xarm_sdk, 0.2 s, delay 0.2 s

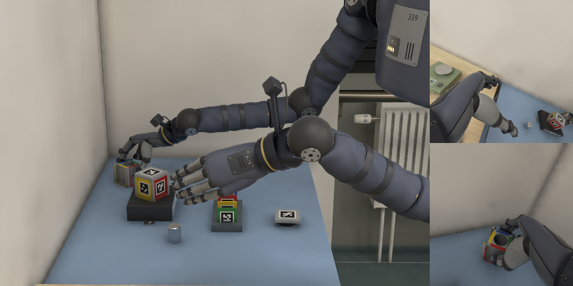R 637 -484 39, 49 6 -87, 47 -86 21, 42, tips 15 18 124, 24 75 125, 6 74 125, -10 40 60, -21 40 55. L 604 155 274, 11 -85 -52, -98 -17 8, 96, tips 15 12 123, 21 -106 124, 4 -106 125, -13 -107 122, -28 -104 102. Camera 910 1201 718, -28 -90 -34, -95 30 -1
right.set_servo_cartesian([636.9, -483.8, 39.0, 166.5, -26.5, 34.9])
right.set_gripper_position(373)
right.move_thumb(15.0, 17.6, 124.1)
right.move_index(24.1, 75.3, 125.1)
right.move_middle(5.9, 74.1, 124.8)
right.move_ring(-9.9, 40.3, 60.3)
right.move_little(-21.2, 39.7, 54.9)
left.set_servo_cartesian([603.7, 155.0, 274.5, 171.2, -58.1, -72.5])
left.set_gripper_position(850)
left.move_thumb(15.0, 12.0, 123.1)
left.move_index(21.1, -105.6, 124.2)
left.move_middle(4.0, -106.2, 125.3)
left.move_ring(-12.6, -106.9, 121.5)
left.move_little(-28.1, -104.4, 102.2)

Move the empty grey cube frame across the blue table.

right.set_servo_cartesian([636.9, -482.6, 68.5, 166.5, -26.5, 34.9])
right.set_gripper_position(245)
right.move_thumb(17.1, 44.9, 117.0)
right.move_index(22.8, 60.7, 122.2)
right.move_middle(5.4, 61.3, 120.8)
right.move_ring(-9.9, 41.3, 57.3)
right.move_little(-21.2, 40.7, 52.9)
left.set_servo_cartesian([603.7, 154.9, 274.5, 171.2, -58.1, -72.5])
